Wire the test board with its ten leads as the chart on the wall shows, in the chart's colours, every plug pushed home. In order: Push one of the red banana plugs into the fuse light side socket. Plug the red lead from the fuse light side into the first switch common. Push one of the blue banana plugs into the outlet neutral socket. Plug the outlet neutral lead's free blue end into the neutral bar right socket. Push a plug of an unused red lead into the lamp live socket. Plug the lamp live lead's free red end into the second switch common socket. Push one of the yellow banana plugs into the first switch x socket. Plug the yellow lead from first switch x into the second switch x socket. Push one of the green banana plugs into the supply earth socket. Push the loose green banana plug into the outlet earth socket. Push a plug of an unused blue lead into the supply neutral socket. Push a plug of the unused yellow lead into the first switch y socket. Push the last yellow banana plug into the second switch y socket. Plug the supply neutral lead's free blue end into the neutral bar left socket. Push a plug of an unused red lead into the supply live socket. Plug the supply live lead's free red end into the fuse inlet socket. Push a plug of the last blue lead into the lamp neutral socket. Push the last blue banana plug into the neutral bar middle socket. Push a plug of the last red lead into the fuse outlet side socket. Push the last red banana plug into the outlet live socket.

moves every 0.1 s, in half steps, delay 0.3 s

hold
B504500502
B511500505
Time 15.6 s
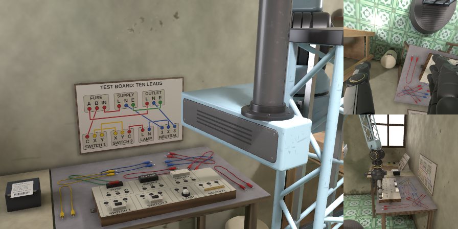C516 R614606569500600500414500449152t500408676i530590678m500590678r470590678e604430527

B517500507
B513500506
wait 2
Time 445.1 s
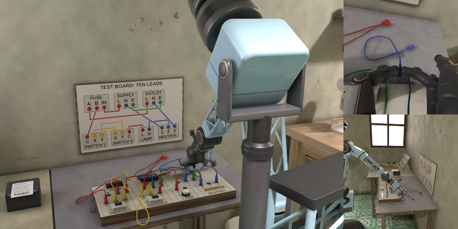C516 R528658604483572568593489534004t500484658i530595677m500511660r470594677e561536470

R499490496466504488500i500501499e495506521
R502490496466504488500i500502499r500502499
R503492497466504488500t500504498i500503499r500503499
R499494496468502486500
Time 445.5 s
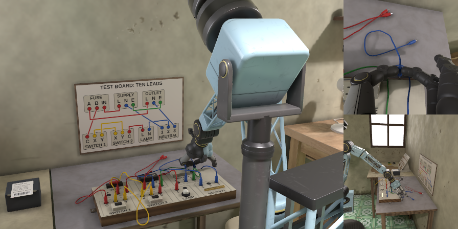C516 R528657602489582556593489535005t500483658i530594676m500511660r470595676e560536471

R500494497468502486500i500502499r500502499
R502492496468504486500
R502494496466504488500r500501499
R500496494466504488500
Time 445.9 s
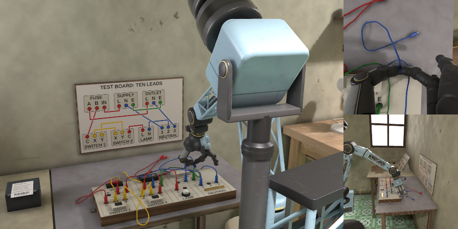C516 R529656600498594533593489535004t500484658i530598675m500511660r470598675e558539479

R500496497466504488500
R502498496468502486500
R502498496468502486500
R502500496466504488500
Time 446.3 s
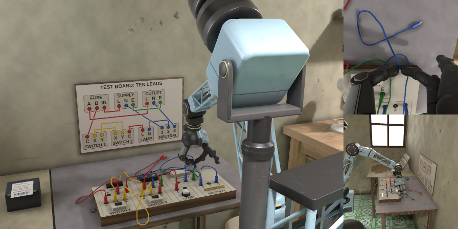C516 R529655599506599514593490534004t500484658i530599674m500511660r470599674e556541486

R502500496468504489500
R501502499479502492500
R501500499
hold
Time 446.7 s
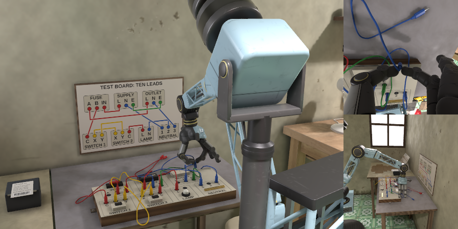C516 R530654597514598490593490534004t500483658i530599674m500511660r470599674e551548500

hold
hold
hold
Rt500505498i500503498m500492496r500503499
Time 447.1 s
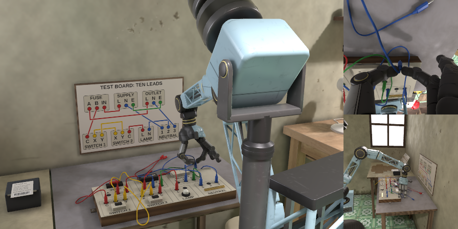C516 R530654597516598486593490535004t500483658i530599674m500511661r470599674e550550502

R499498501t500509495i500505497m500485491r500505498
R499492501t500514491i500503499m500478485r500502499
R497484503t500515490i500498501m500477484r500497501
R498468504t500516490i500494503m500476484r500495502
R498452504r500495502
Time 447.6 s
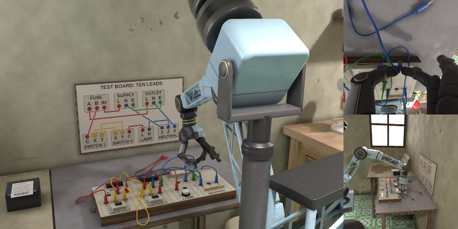C516 R530654597516598486593490535004t500483658i530601673m500511661r470602673e550550502

R499432501500498500500i500496502r500496502
R496422490500496500500
R492430469500488503500
R486446444501478504500
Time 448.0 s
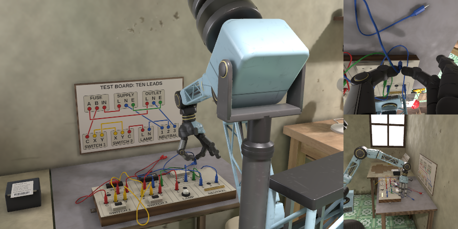C516 R529646598516598486593490535004t500484659i530597675m500511661r470597675e550549500

R482468423503466506500
R477484412503458509500
R477496406501454510500
R477498406501454510500
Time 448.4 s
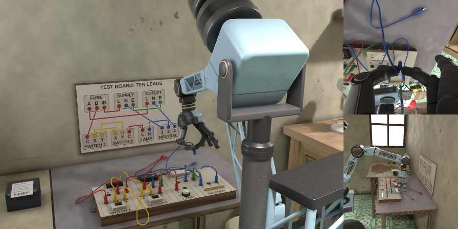C516 R527634591515598489589491545004t500484659i530596676m500511661r470595676e553543489

R476500405500454511500
R475502407500456511500
R477510412498462510500
R479520420498470507500
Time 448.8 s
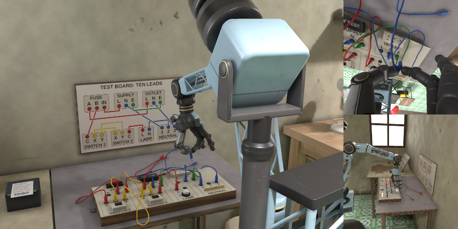C516 R523633575512599494574495567004t500484659i530596676m500511661r470595676e557538475

R484532443498482504500
R491540467497490503500
R497546489
R500546497
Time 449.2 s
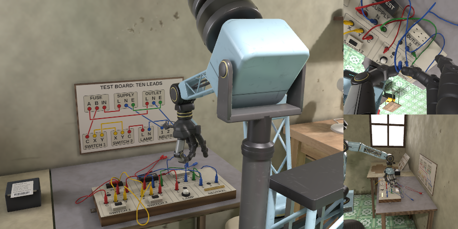C516 R518635557507600497553499585004t500484659i530596676m500511661r470595676e561534459

R501540499
R501530501501500501500
R501518499
hold
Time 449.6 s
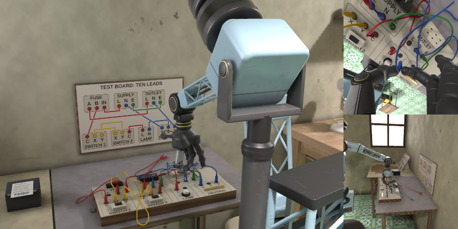C516 R517644553506600496549500587004t500484659i530596676m500511661r470595676e561534459

R500500500
hold
hold
R501504501501500504500
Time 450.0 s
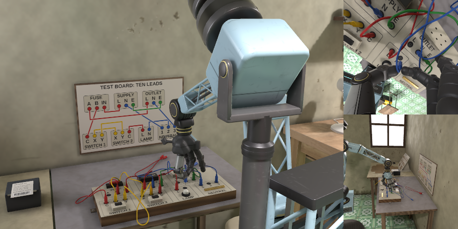C516 R517648552506600497549500587004t500484659i530596676m500511661r470595676e561534460

R501510501501500510500
R503514500503500511500
R501514499503500509500
R500512500501500504500
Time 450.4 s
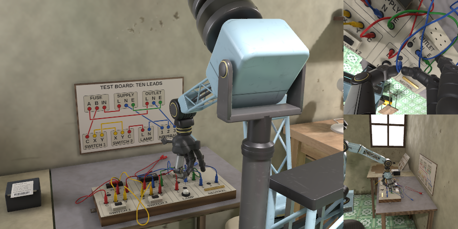C516 R517649553504600497549501587004t500484659i530596676m500511661r470595676e561534460

R500510500
R500510500
R500508500
R500506500
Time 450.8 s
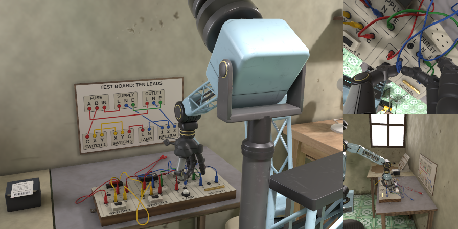C516 R517651553499600498549502587004t500484659i530596676m500511661r470595676e561534459

hold
hold
hold
R500506500
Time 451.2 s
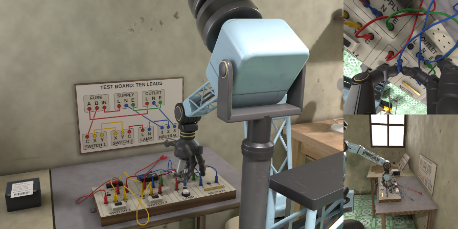C516 R517652553499600498549502587004t500484659i530596676m500511661r470595676e561534459

R500510500
R500514500
R500516500
R500514500
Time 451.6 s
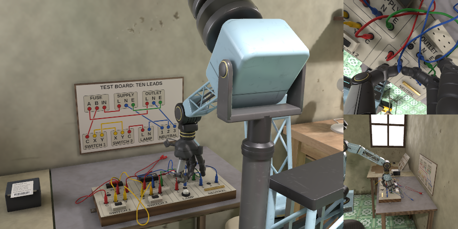C516 R517653553499600498549502587004t500484659i530596676m500511661r470595676e561534459

R501516499
R501518499
R500520500
hold
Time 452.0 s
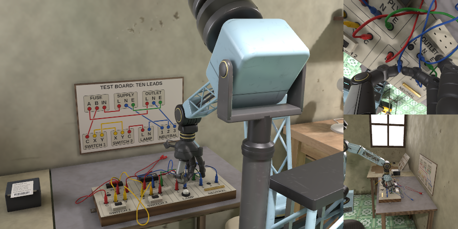C516 R517654553499600498549502587004t500484658i530596676m500511661r470595676e561534460

R500512500
hold
hold
hold
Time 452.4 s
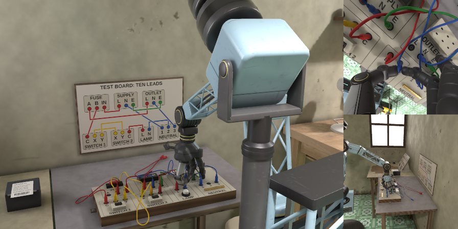C516 R517656553499600498549502587004t500484658i530596676m500511661r470595676e561534461

R501504501
R501498501i500499500
Rt500511493i500507497m500483489r500507497
Rt500501497i500517491m500498495r500520489
Rt500494500i500525484m500508499
Rt500493500i500521485m500510499r500518488
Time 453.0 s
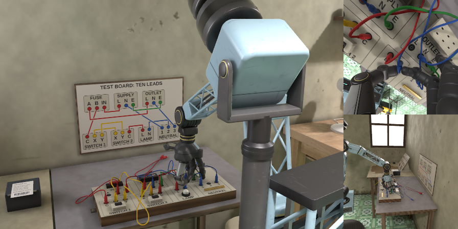C516 R517656553499600498549502587004t500484659i530595676m500511661r470595676e561534461

Rt500493500m500510502r500513490
Rt500497500i500506495m500506501
Rr500504496
hold
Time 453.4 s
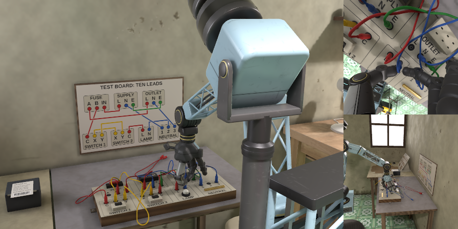C516 R517656553499600498549502587013t500480658i530619662m500516659r470616664e561534461

Rr500502498
Rr500503497
hold
Rr500505496
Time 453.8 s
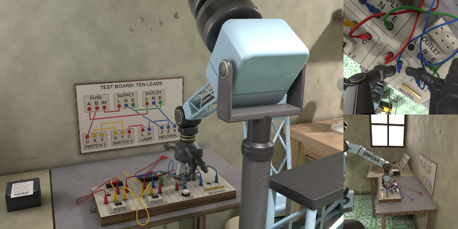C516 R517656553499600498549502587021t500477658i530625657m500521660r470622660e561534461

hold
R500498500t500496500m500505501r500503497
R503492497t500493500m500510500
R506486497t500490500m500514500
R509480495t500489501m500516500
R511476495t500488506m500518506
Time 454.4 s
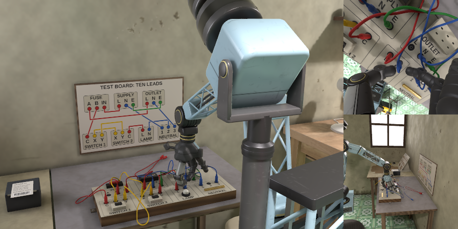C516 R517655553499600498549502587023t500476658i530625657m500522660r470625657e561534461

R514470492t500490508m500517510
R516468493t500494506m500513509
R517468492m500506506
R519462493t500505496m500488493
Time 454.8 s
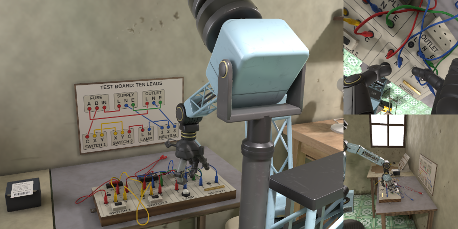C516 R519651552499600498549502587057t500462661i530625657m500543664r470625657e562534457

R517456498500498500500t500511492m500481490
R512454519500490500500t500513492m500481491
R509460550500480500500t500508495m500486496
R506474579500466497500m500490498
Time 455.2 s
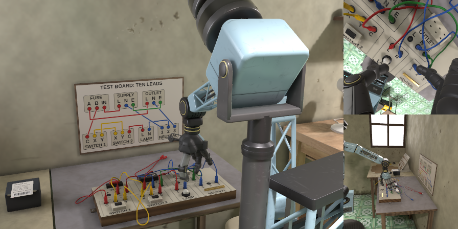C516 R522644550499600498549502587059t500461664i530625657m500543667r470625657e564533452

R507486598503454497500t500501499m500494499
R509496608504444499500m500495499
R510500612504440499500t500502501m500496500
R510502612504440499500t500505501
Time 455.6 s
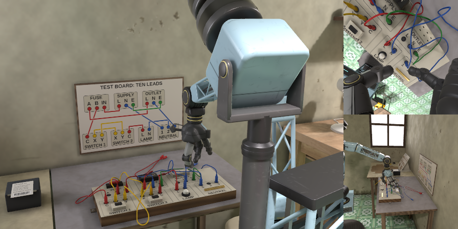C516 R524637558499600498537502593033t500471658i530625657m500527660r470624657e563534457

R508500611506440500500t500502500m500499499e496522586
R511500611507438502500t500506498i500497502m500491496r500496504e503526585
R510500612507438502500t500502500i500499500m500499500r500501500
R507504609507440502500t500501500i500500499m500498500r500499500
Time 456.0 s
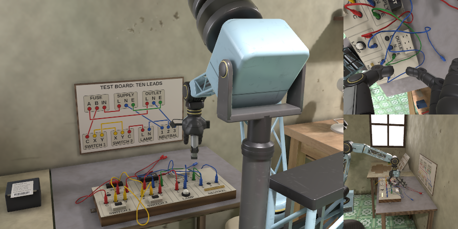C516 R526636580500600500498500600026t500473658i530625657m500522660r470625657e559537474

R509508608506442503500t500506498i500496504m500492497r500498502
R510522604506448503500t500501500i500502499m500502501r500502498
R509542596506458503500t500500501
R505560581504468502500i500502498e497544575
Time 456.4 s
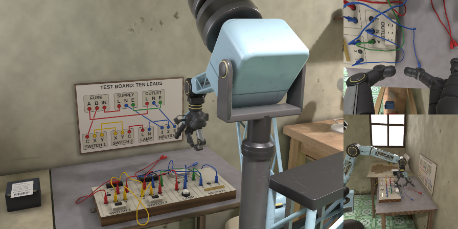C516 R528636602499600503456497590019t500476657i530623658m500518659r470623658e560543492

R507570568504476502500
R503574550503484500500
R502574526503492500500i500503497
R500566508501496501500
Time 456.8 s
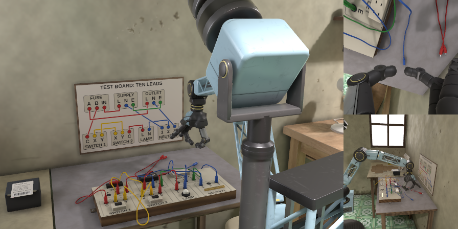C516 R530644622496600504431494572018t500478658i530624657m500519659r470622659e561553509

R499556499
R500536500
R499518499
hold
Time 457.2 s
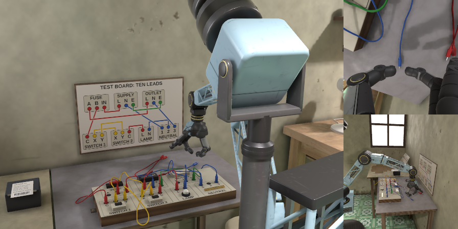C516 R530658628495600504425494566020t500477658i530622659m500520660r470622659e561559518

hold
R499514499
R496530498
R496538498
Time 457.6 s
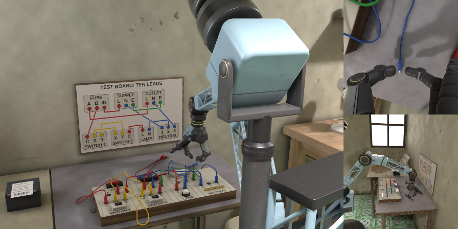C516 R530663628495600504425493566020t500477658i530622659m500520660r470622659e561559519

R499534499
R500524500
R500516500
hold
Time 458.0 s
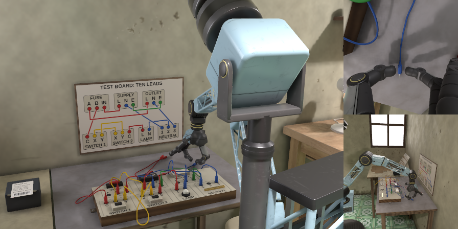C516 R530667628495600504425493566020t500477658i530623659m500520660r470622659e560560520

hold
hold
hold
R499500499t500501501i500502498m500499501
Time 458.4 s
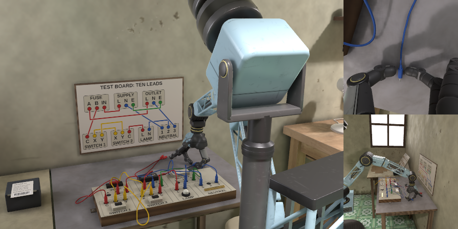C516 R530671628495600504425493566019t500478657i530622659m500520660r470622659e560561521

Rt500505501m500496501
Rm500495500
Rt500504500m500495500
Rt500504500m500495500
Rm500495500
Rt500501500m500498500
Rt500500499i500502498m500497498r500502498
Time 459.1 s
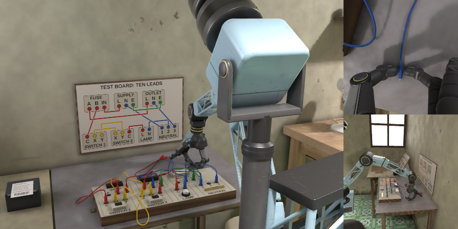C516 R530671628495600504425493566010t500482658i530622660m500515660r470622659e560561521

Rt500501498i500498501m500495496r500498502
Ri500495504m500496497r500494505
Rt500503499i500495504m500495498r500493506
Ri500497502r500494505
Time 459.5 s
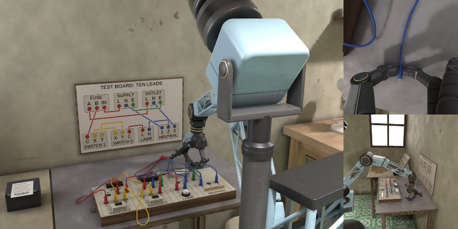C516 R530671628495600504425493566007t500483657i530619662m500513660r470621660e560561521

Ri500498501r500496503
Rr500497502
Ri500504497r500501499
R501498501i500507495r500504497
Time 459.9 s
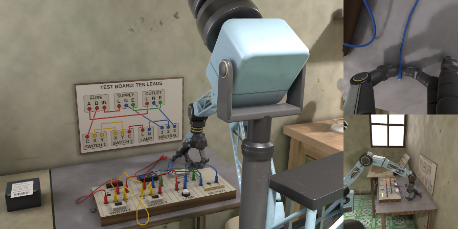C516 R530671628495600504425493566006t500483657i530611668m500512660r470614666e560561521

R501494501i500509494r500507495
R500488500i500508494r500507495
R499478499r500505496
R499460499t500504498m500495498
